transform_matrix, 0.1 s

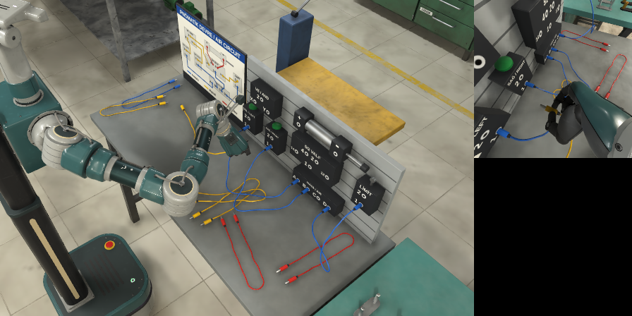R 604 -263 139, 44 37 -82, 5 -92 -38, 0, tips 18 36 106, 18 56 108, 7 45 62, -10 43 56, -22 42 51. Base. Camera -72 -1115 1277, 41 53 -74, 79 -61 0
matrix: 0.899 0.048 0.436 0.604 -0.128 -0.922 0.366 -0.263 0.419 -0.384 -0.823 0.139; gripper: 0.000; thumb: 0.018 0.036 0.106; index: 0.018 0.056 0.108; middle: 0.007 0.045 0.062; ring: -0.010 0.043 0.056; little: -0.022 0.042 0.051
base: 0.000 0.000 0.000

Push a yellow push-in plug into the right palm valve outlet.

matrix: 0.894 0.007 0.448 0.617 -0.178 -0.913 0.367 -0.294 0.412 -0.408 -0.815 0.139; thumb: 0.020 0.054 0.095; index: 0.023 0.038 0.095; little: -0.021 0.041 0.051
